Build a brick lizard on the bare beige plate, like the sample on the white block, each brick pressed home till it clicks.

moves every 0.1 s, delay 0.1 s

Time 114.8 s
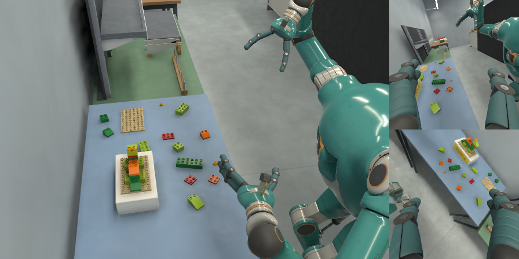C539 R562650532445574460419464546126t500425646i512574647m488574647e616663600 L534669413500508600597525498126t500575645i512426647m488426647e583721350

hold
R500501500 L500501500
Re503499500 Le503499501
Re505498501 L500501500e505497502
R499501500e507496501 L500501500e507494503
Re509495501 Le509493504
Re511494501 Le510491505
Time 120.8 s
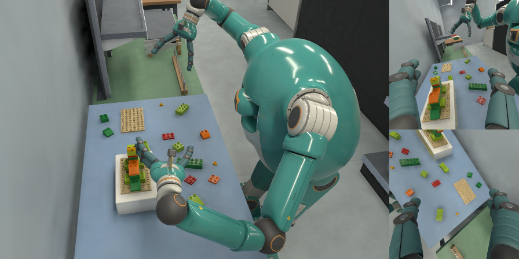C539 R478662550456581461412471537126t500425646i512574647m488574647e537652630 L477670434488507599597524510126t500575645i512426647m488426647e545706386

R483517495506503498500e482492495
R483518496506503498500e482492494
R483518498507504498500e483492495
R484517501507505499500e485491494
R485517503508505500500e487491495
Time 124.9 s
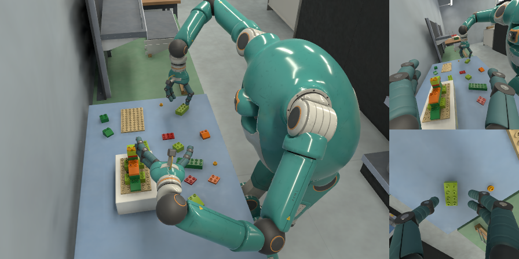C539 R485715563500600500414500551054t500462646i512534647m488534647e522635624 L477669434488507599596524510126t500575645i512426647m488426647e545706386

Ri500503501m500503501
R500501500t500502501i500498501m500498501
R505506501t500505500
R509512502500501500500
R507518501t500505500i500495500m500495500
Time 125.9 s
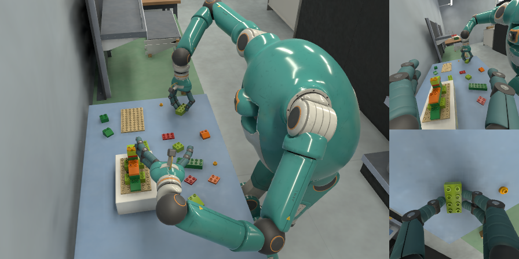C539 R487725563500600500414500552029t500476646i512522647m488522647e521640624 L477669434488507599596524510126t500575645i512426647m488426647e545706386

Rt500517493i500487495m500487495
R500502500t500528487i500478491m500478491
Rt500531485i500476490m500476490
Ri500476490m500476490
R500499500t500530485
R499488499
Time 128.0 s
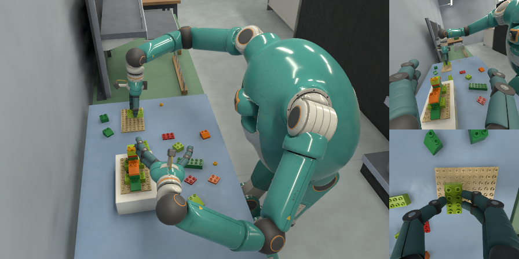C539 R438714540494600498484501599025t500478645i512520646m488520646e490662598 L477669434488507599596524510126t500575645i512426647m488426647e545706386

R497510500
hold
hold
hold
hold
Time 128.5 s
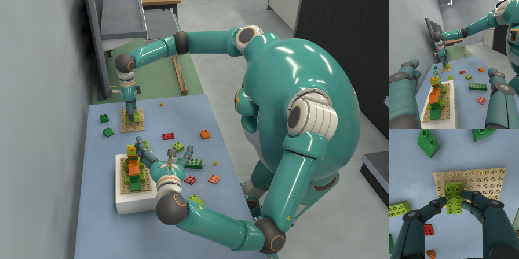C539 R436718539500600500487500599025t500478645i512520646m488520646e487664593 L477669434488507599596524510126t500575645i512426647m488426647e545706386

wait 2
R498504502501499500500
R496508503503498500500
R497510502
R499509501
R500506500
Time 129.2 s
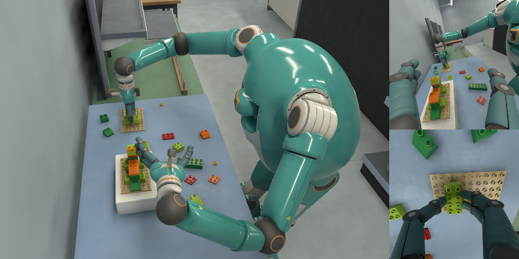C539 R435721540500600502485498599025t500478645i512520646m488520646e487665592 L477669434488507599596524510126t500575645i512426647m488426647e545706386

R500504500
R500503500
hold
R500501500
R500502500
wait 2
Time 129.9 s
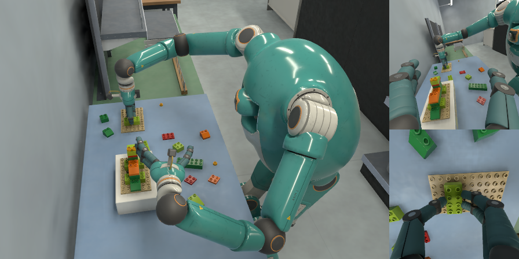C539 R435723540500600502485498599025t500478645i512520646m488520646e487666592 L477669434488507599596524510126t500575645i512426647m488426647e545706386

hold
R501500500500499499500
hold
R500499499500500499500
hold
R500500500
R500502501
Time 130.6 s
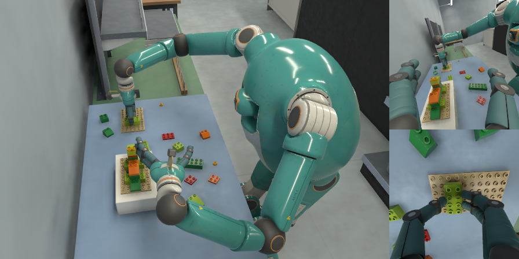C539 R435723540501600502485498599025t500478645i512520646m488520646e487666591 L477669434488507599596524510126t500575645i512426647m488426647e545706386

hold
R500501500
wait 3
R500502500
R500505500
R500507500
R500509500
R500511500
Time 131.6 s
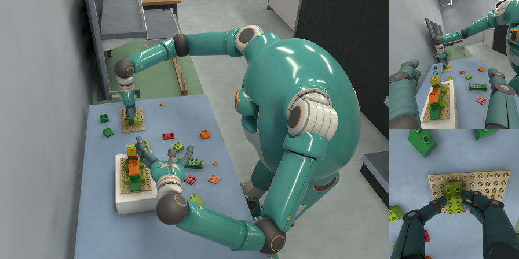C539 R435723540501600502485498599025t500478644i512520646m488520646e487666591 L478669434488507599596525510126t500575645i512426647m488426647e545706386

R500513501t500528487i500475490m500475490
R500515501t500529486i500475490m500475490
R501516501
R500517501
R500519501
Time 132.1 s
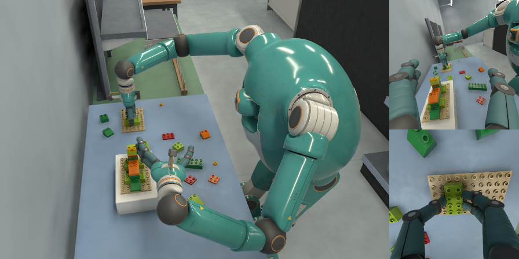C539 R435724540500600502485498599025t500479644i512521646m488520646e487666591 L478669434488507599596525510126t500575645i512426647m488426647e545706386

R498502500500500500500
R499501501500500499500
hold
L500499500
hold
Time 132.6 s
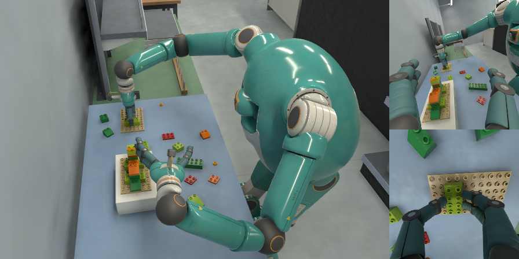C539 R435724540501600503485498599025t500479644i512521646m488521646e487666591 L477669434488507599596524510126t500575645i512426647m488426647e545706386

hold
R501503500t500528487i500476491m500477491
R502502500500500499500t500514495i500488497m500488497
Rt500499500i500500501m500500501
R501501500t500498500i500501500m500501500
R501500500t500498500i500503500m500503500
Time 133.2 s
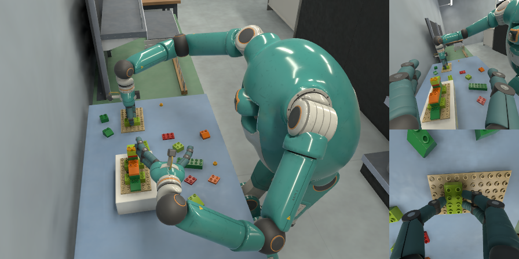C539 R435724540501600503485497599028t500477645i512522647m488522647e487666591 L477669434488507599596524510126t500575645i512426647m488426647e545706386

R500497500t500497499i500504499m500504499
R500491500t500492501i500509500m500509500
R500479500t500492501
R502470501500502501500
R508466504499514506500
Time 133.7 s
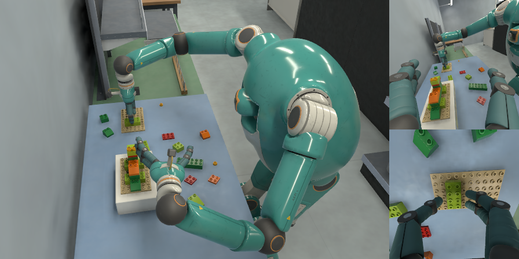C539 R435718540501600502485498599044t500469645i512530646m488530647e487664592 L477669434488507599596524510126t500575645i512426647m488426647e545706386

R515468509498527510500
R520476512495536513500
R522485512493539515500
R523493512491540515500
R524496512489540514500
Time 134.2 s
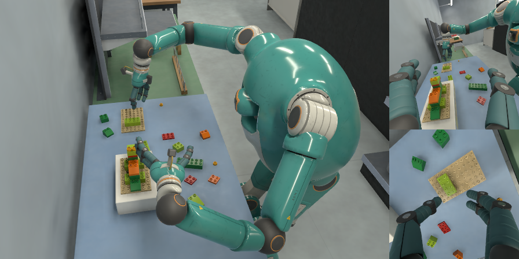C539 R444705545479598500539508592047t500467645i512531647m488531647e495658605 L477669434488507599596524510126t500575645i512426647m488426647e545706386

R524498513487537513500
R523500513487532512500
R519501510490523508500
R514501507493514505500
R507500503497507502500
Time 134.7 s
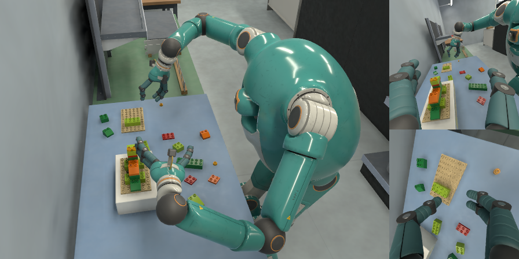C539 R455704550459591498577536554047t500467645i512531647m488531647e511654618 L477669434488507599596525510126t500575645i512426647m488426647e545706386

R502501501499502500500
hold
hold
B500499501
R500500500 B501495508
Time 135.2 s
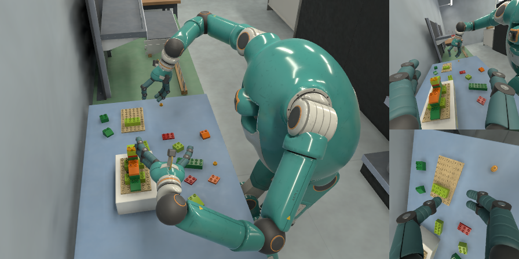C539 R457704551458591498578537550047t500467645i512531647m488531647e513653620 L477669434488507599596524510126t500575645i512426647m488426647e545706386

B503488522
B505481537
B507474548
B508470555
B509470556
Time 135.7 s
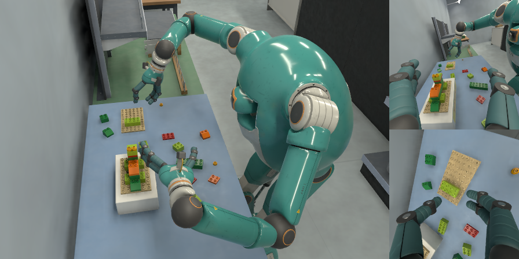C539 R447704545458591493572537559047t500467645i512531647m488531647e498653619 L481669431476507597595524521126t500575645i512426647m488426647e553706390

B508473551
B506478541
B504485528
B502494513
hold
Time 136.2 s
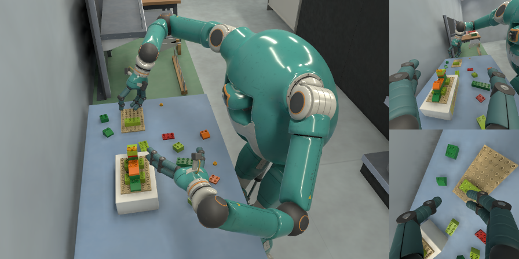C539 R434704535460591487562537569047t500467645i512531647m488531647e471653616 L486669428462508592590524536126t500575645i512426647m488426647e564706399

hold
hold
hold
hold
hold
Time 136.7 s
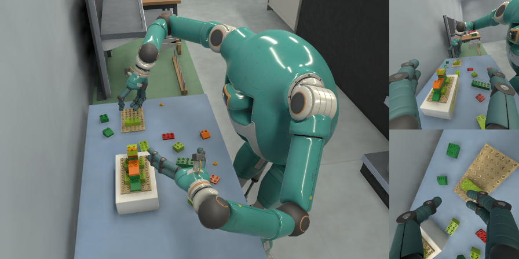C539 R435704535460591487562537569047t500467645i512531647m488531647e471653615 L486669428462507592590524535126t500575645i512426647m488426647e564706399

hold
Rt500498501i500502501m500502501
Rt500489504i500511503m500511503
Rt500476504i500525503m500526503
Rt500466501i500531501m500531501
Rt500469497i500528498m500528498
Rt500481496i500521496m500520496
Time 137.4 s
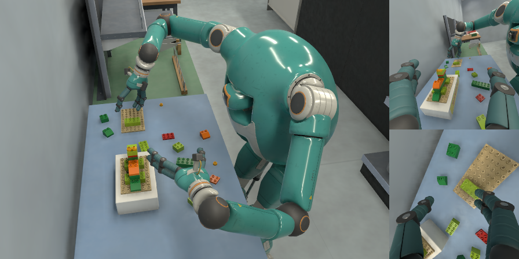C539 R435704534460591487562537569092t500445650i512553650m488554650e471653616 L486669428462507592590524535126t500575645i512426647m488426647e564706399

Rt500491497
hold
hold
R488504495501500496500t500507500i500492500m500493500
R475508490503500491500t500512500i500488500m500488500
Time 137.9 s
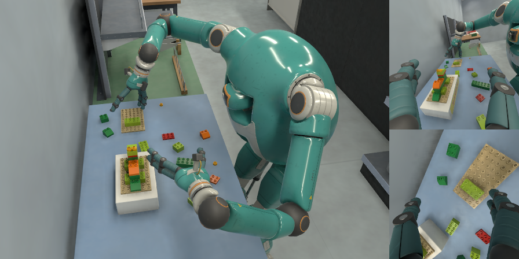C539 R435704534460591487562537569126t500425646i512574646m488573647e471653616 L486669428462507592590524535126t500575645i512426647m488426647e564706399

R464513485505500484500t500511500i500488500m500488500
R459516482507500480500t500509499i500489499m500489499
R461522483507499479500t500506500i500489500m500489500
R466529485506499481500t500505500i500488500m500488500
R478530491505500487500t500506500i500487500m500488500
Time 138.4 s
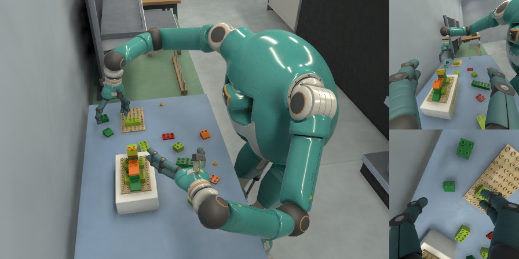C539 R417712527488599496569511572099t500440646i512556646m488556646e458663596 L486670428462507592590524535126t500575645i512426647m488426647e564706399

R491524497t500507499i500488495m500488495
R497514501501501499500t500508499i500488490m500488490
R499506501t500508500i500488485m500488485
Rt500509497i500496493m500496493
Rt500510493i500496493m500496493
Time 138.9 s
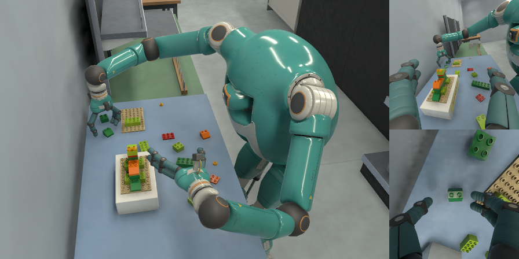C539 R412722525501600500569499572068t500450645i512536637m488536637e455667585 L486669428462507592590524535126t500575645i512426647m488426647e564706399

Rt500510490
Rt500508490i500498497m500498497
hold
Rt500503495
Rt500502497i500499500m500499500
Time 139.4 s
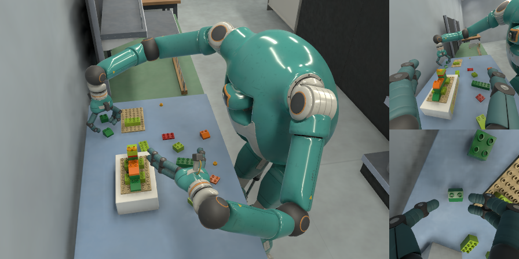C539 R412722525500600500570500572050t500465634i512532631m488532631e455667585 L486669428462507592590524535126t500575645i512426647m488426647e564706399

R501505501t500498502
R502512502500501500500t500504498i500495500m500495500
R502515502t500505498i500495500m500495500
R501514501499501501500i500495500m500495500
R500511501i500495500m500495500
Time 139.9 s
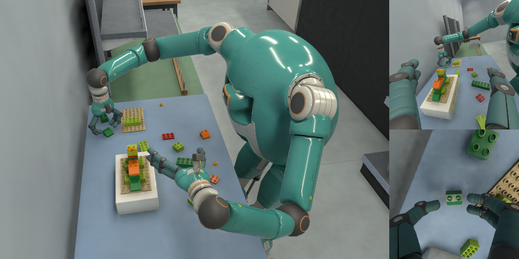C539 R412726526500600500570500571043t500468630i512528631m488528631e456669586 L486670428462507592590524535126t500575645i512426647m488426647e564706399

R500509501t500506500i500495500m500495500
Ri500495500m500495500
R500502500i500495500m500495500
Rt500503500i500495500m500495500
Rt500500499i500499500m500499500
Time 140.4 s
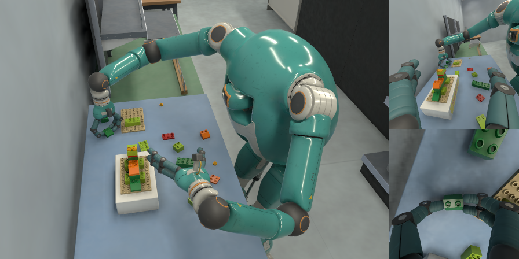C539 R412730526499600499571501571030t500475630i512522631m488522631e456671586 L486669428462507592590524535126t500575645i512426647m488426647e564706399

Rt500507496i500494497m500494497
Rt500514492i500489494m500489494
Rt500518490i500486492m500486492
Rt500516492i500486493m500486493
R500499500t500518491i500484493m500484493
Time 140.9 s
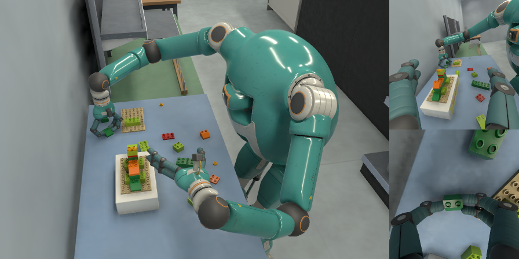C539 R412730526499600500571501571026t500477628i512520630m488520630e456671586 L486670428462507592590524535126t500575645i512426647m488426647e564706399

R500490500
R501476501
R503467505500491505500
R507466512500478511500
R510474517503469517500
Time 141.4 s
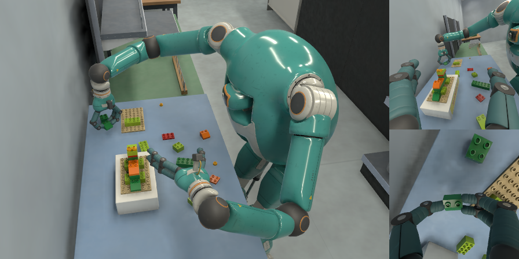C539 R413720527494600499563504577026t500477629i512519630m488519630e456666589 L486670427462507592590524535126t500575645i512426647m488426647e564706399

R511483519507466521500
R511491519511465521500
R511495519515465519500
R511497519519465513500
R510498519523465506500
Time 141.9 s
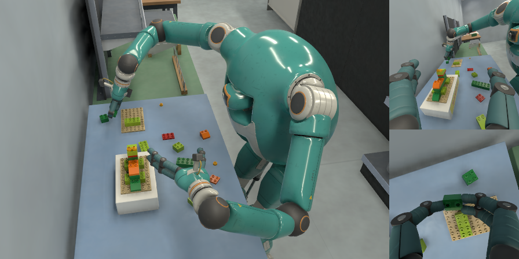C539 R418712538460592503502498600026t500477629i512519630m488519630e463656606 L486670428462507592590524535126t500575645i512426647m488426647e564706399

R509499519524465500500
R509500519525465497500
R510501519524465493500
R510501519523465489500
R509501519518465484500
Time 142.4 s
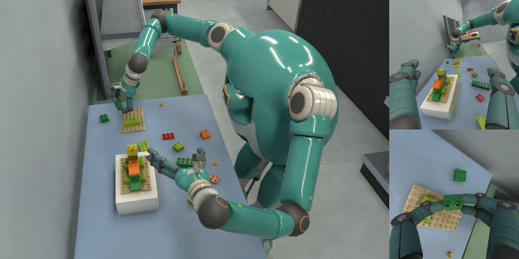C539 R424712548458590514441461571026t500477629i512519630m488519630e466648611 L486670428462507592590524535126t500575645i512426647m488426647e564706399

R508503520513465479500
R508505520506465476500
R508507520500465474500
R507512518496466478500
R505519515493468483500
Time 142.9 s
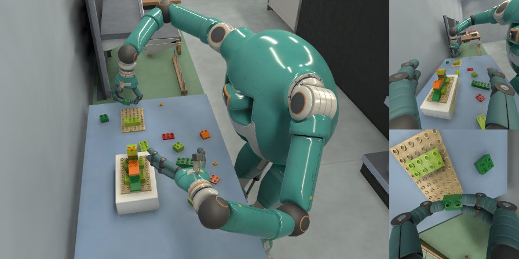C539 R429715559488599508402487514026t500477629i512519630m488519630e471639616 L486669428462507592590524535126t500575645i512426647m488426647e564706399

R503522511495477489500
R501520505498489495500
R501513500499496499500
R500506499
R500501500
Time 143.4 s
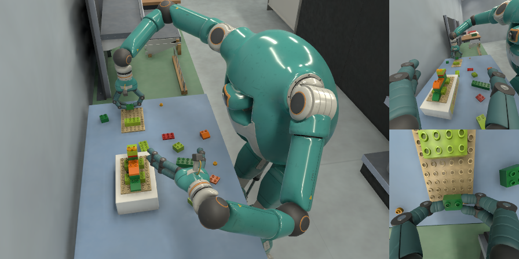C539 R431724562501600500401501486026t500477629i512519630m488519630e473641618 L486670428462507592590524535126t500575645i512426647m488426647e564706399

hold
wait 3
R502503502501500500500
R504507504
R504507503501500500500
R502504501
